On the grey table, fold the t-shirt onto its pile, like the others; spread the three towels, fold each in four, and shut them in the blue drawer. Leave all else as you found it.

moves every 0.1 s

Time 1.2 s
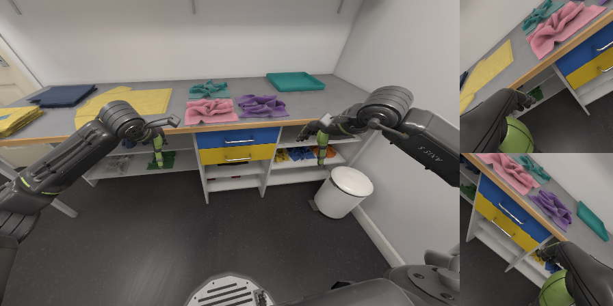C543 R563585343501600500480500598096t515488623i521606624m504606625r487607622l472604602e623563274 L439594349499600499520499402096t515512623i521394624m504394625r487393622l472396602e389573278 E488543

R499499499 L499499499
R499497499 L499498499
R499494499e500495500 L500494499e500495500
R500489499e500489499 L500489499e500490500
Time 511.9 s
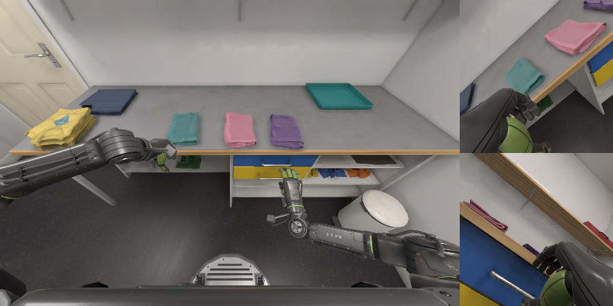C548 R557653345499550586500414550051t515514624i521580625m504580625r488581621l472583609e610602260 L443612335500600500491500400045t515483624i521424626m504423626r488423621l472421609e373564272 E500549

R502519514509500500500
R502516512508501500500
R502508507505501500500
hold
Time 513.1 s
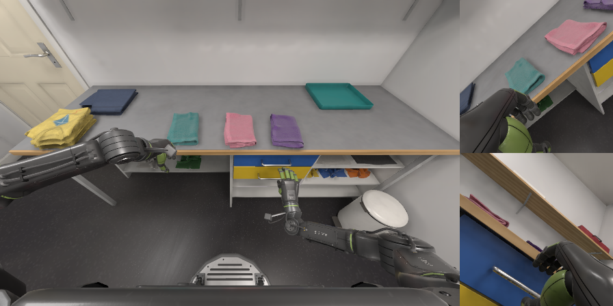C548 R558658350500542591500409542051t515514624i521580625m504580625r488581621l472583609e601608263 L443612335500600500491500400045t515483624i521424626m504423626r488423621l472421609e373564272 E500549

R500501506501500500500t500505500i500498500m500499500r500496500l500496500
R499504513503500500500t501517498i500492499m500496499
R498506517504500500500t500506500i500497500m500498500
R499506518504500500500t501517497i500491499m500494499
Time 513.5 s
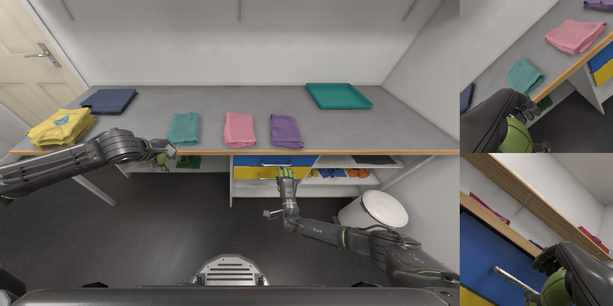C548 R558660355500539592500408539036t515525624i521575625m504577625r488577621l472579609e597611266 L443612335500600500491500400045t515483624i521424626m504423626r488423621l472421609e373564272 E500549

R499506518504500500500t500493501i500501501m500499501
R499506518505500500500
R499506518504500500500
R499505517503500500500i500502500
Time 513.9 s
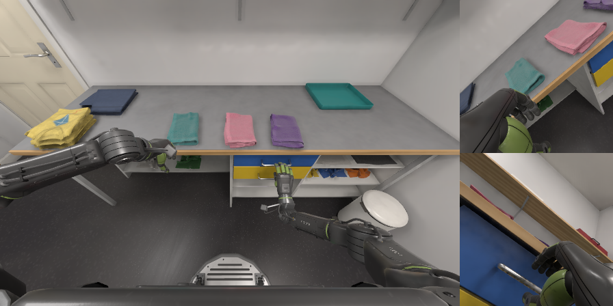C548 R557663363499532595500405532042t515519624i521575626m504576626r488577621l472579609e587614271 L443612335500600500491500400045t515483624i521424626m504423626r488423621l472421609e373564272 E500549

R499504515
R500503513
R500502512
R500501510
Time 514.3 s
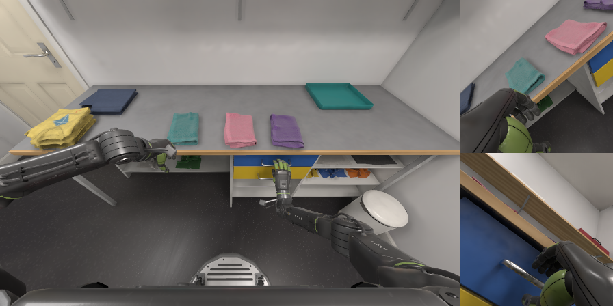C549 R557665370499531595500405531043t515518624i521576626m504576626r488577621l472579609e579615275 L443612335500600500491500400045t515483624i521424626m504423626r488423621l472421609e374564272 E500549

R501501508
R501501506
hold
hold
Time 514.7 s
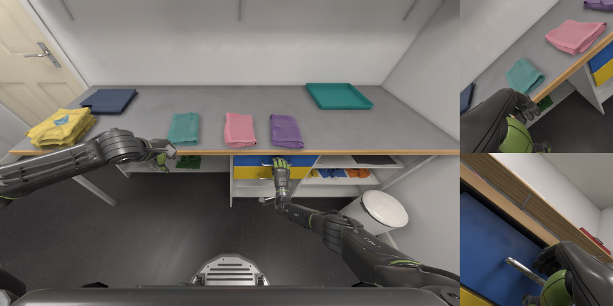C549 R557665373499531595500405531043t515518624i521576626m504576626r488577621l472579609e575616277 L443612335500600500491500400045t515483624i521424626m504423626r488423621l472421609e374564272 E500549

hold
R501499499t500505500i500494500m500494500r500495500l500494500
hold
Rt500505500i500494500m500494500l500494500
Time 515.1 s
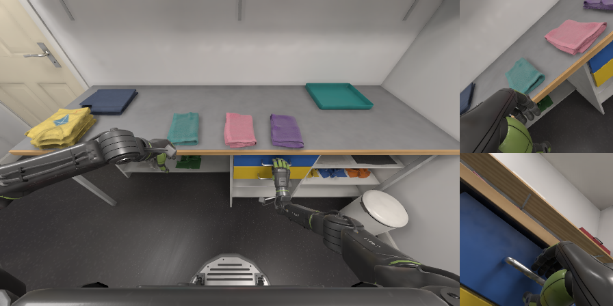C549 R557665373499531595500405531034t515522625i521571626m504571626r488572621l472574609e575616277 L443612335500600500491500400045t515483624i521424626m504423626r488423621l472421609e373564272 E500549

Rt500504500i500494500m500494500r500496500l500495500
Rt500504500i500494500m500494500r500496500l500495500
Rt500504500i500494500m500494500r500496500l500495500
Rt499505500i500494500m500494500r500496500l500495500
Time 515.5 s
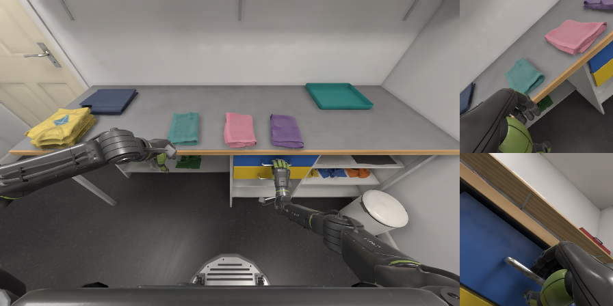C549 R557665373499531595500405531023t516526625i521564626m504564626r488568621l472568609e575616277 L443612335500600500491500400045t515483624i521424626m504423626r488423621l472421609e373564272 E500549

Rt499505500i500494500m500494500r500496500l500495500
Rt500505500i500494500m500494500r500496500l500495500
Rt500505500i500493500m500494500r500496500l500495500
Rt500505500i500493500m500494500r500496500l500495500
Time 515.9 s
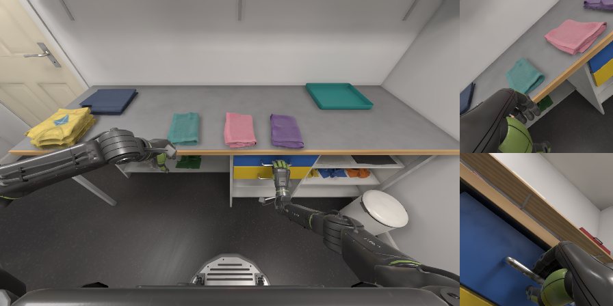C549 R557665373499531595500405531009t515532625i521557626m504557626r488563621l472561609e575616277 L443612335500600500491500400045t515483624i521424626m504423626r488423621l472421609e374564272 E500549

Rt500505500i500493500m500494500r500496500l501495500
Rt500505500i500497499m500495499r500496500l501495500
Rt500505500i500498499r500496500l501500500
Rt500505499i500498498r500496500l500501500
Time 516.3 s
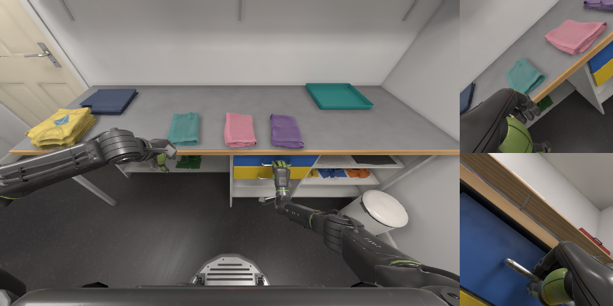C548 R557665373500531595500405531001t515537625i521555627m504551625r488558621l473558609e575616277 L443612335500600500491500400045t515483624i521424626m504423626r488423621l472421609e374564272 E500549

R501501499500500500500t500502499i500494498r500492500l500499500
Rt502517493i499484494m500496498r500489500l500499500
Rt504533483i497475489m501491495l500498499
Rt506543474i496471485m501489494r501492497l501497499
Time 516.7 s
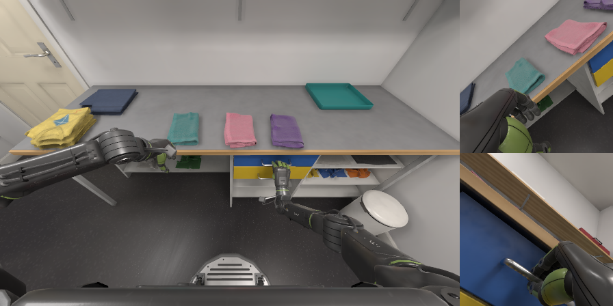C548 R557665373500531595500405531000t516540624i522551626m505547623r488549622l472557609e575616277 L443612335500600500491500400045t515483624i521424626m504423626r488423621l472421609e374564272 E500549

R500502497r501493497l500498500
Rt506540475i496474486m500493496
Rr501494497
Rt506539476r501493497l501497499
